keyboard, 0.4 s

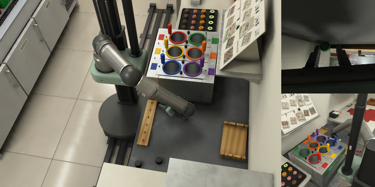R -27 1479 1025, -58 54 61, -64 15 -75, 36. Base. Camera 1501, -9 80 60, 99 11 0

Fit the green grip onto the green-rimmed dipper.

> a5 f2 w14 k6 e2
